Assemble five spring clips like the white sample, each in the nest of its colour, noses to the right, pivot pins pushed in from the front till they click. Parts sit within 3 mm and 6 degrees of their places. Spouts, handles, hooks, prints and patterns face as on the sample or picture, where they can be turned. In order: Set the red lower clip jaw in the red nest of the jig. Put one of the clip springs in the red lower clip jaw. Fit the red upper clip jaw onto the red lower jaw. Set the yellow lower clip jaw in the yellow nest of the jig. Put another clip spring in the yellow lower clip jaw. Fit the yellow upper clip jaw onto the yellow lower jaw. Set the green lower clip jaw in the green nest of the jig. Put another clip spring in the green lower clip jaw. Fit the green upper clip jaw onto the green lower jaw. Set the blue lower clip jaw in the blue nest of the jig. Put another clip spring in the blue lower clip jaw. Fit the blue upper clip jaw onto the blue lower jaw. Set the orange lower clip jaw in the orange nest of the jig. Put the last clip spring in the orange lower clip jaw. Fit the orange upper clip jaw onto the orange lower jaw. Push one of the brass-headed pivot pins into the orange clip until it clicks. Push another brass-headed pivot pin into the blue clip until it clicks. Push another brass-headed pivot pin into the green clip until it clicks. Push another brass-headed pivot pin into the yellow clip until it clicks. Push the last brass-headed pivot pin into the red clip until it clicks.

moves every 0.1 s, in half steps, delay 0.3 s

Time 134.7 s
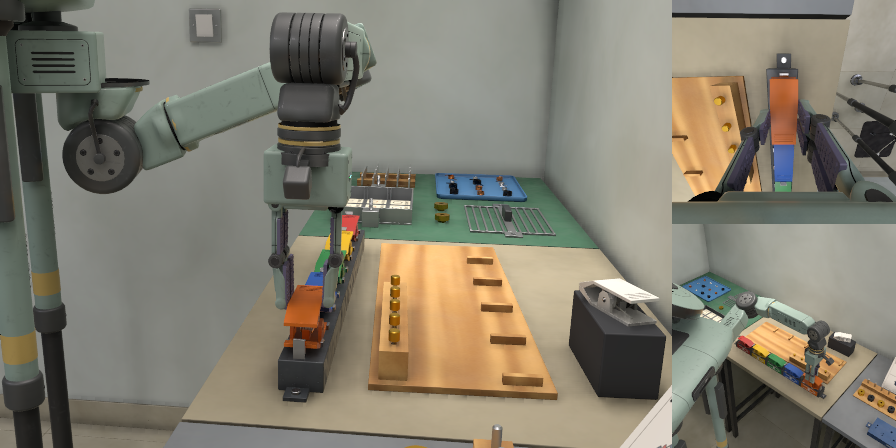C515 R495566435499600499400499509034e499511526

hold
hold
R500500500500500500511
hold
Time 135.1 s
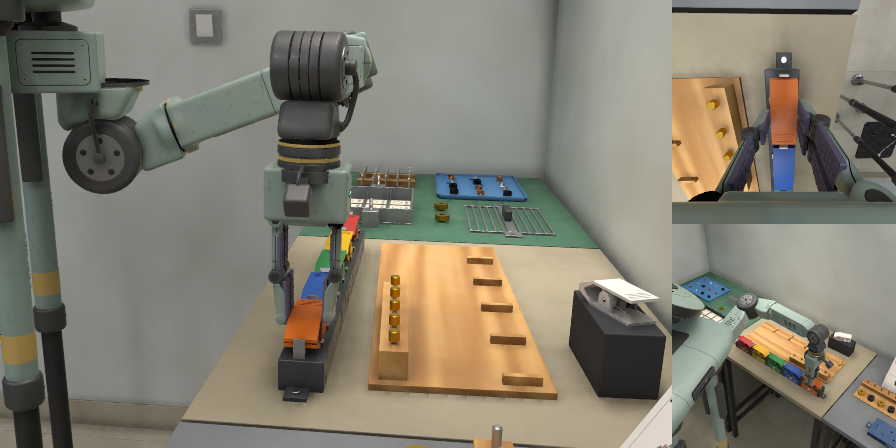C515 R495570435499600500400499510034e500512526

hold
hold
hold
hold
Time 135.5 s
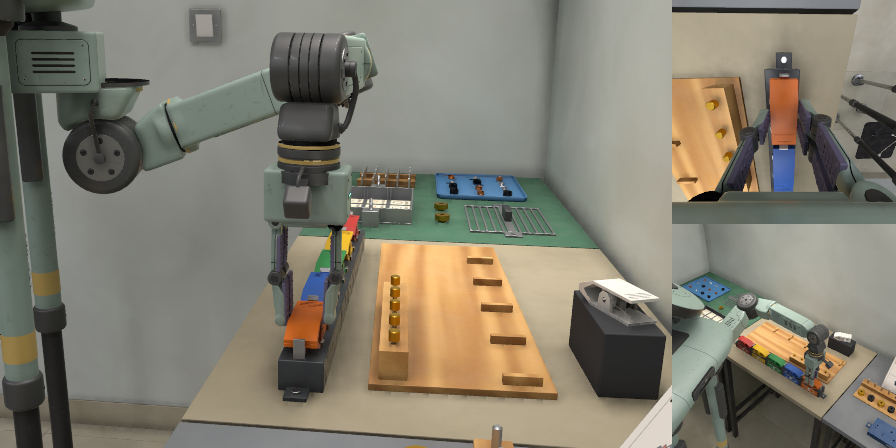C515 R495570435499600499400499509038e500512526

R500490500
R504478499502500500480
R518476496508504499500
R535480491518508496500
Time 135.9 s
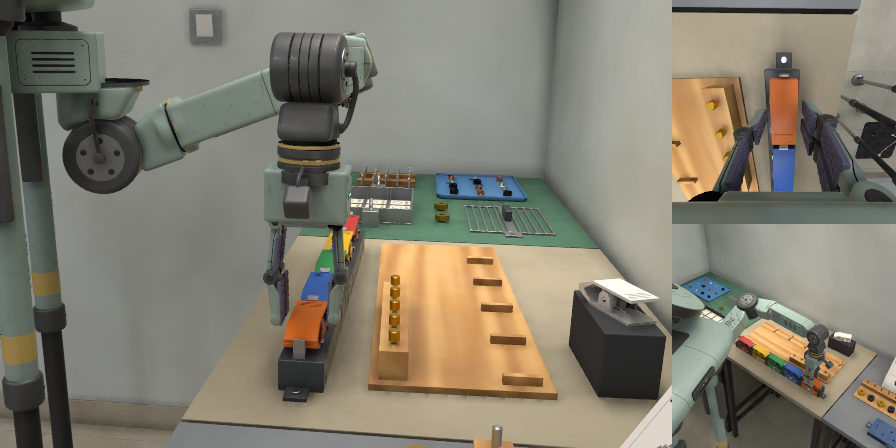C515 R495569435499600499400499510045e499512526

R555486487526512495500
R570490483529516494500
R576496482531516494500
R569504485529514492500
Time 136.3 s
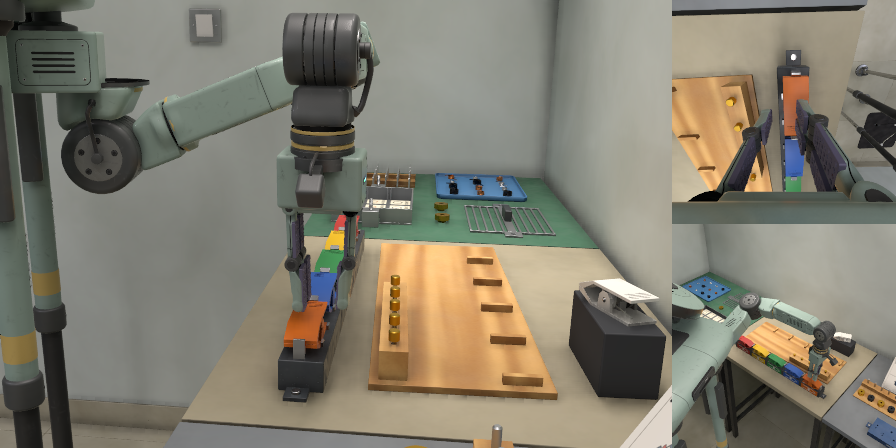C515 R500565434501600508401500514026e499510521

R549508489521512493500
R527510494514508496500
R512506498508504497500
hold
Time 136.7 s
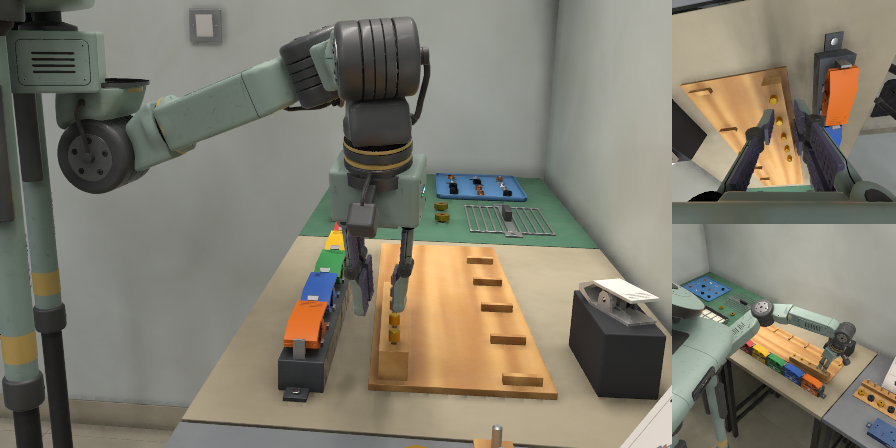C515 R515564430507595530403499524025e496510503

hold
hold
hold
hold
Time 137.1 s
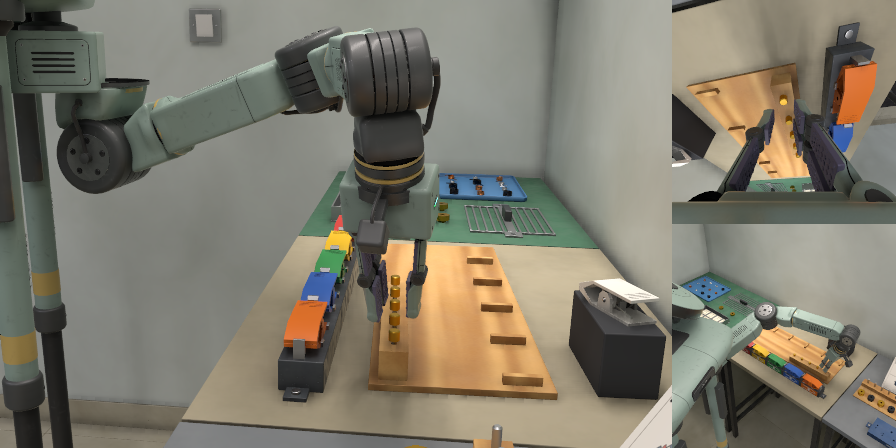C515 R518565430509594534404499527025e495511498

hold
R500512500
R502524502
R502530502
R500526500
R500516500
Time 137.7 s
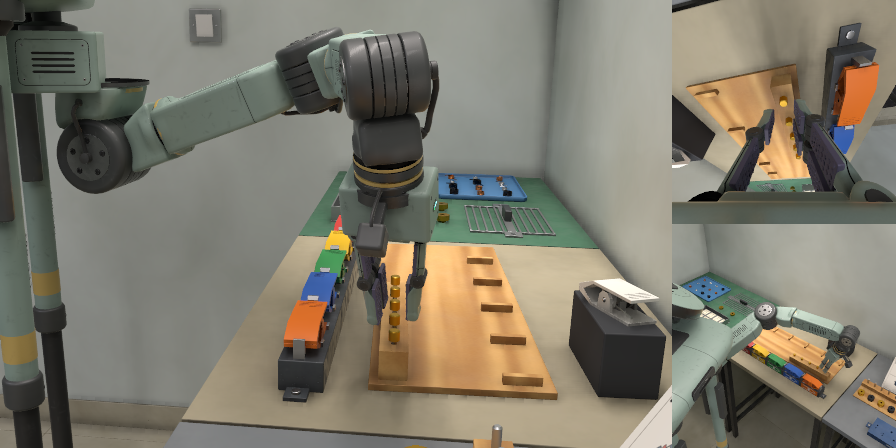C515 R518567430509594534404499527025e495512498

hold
hold
R500500500500500500476
hold
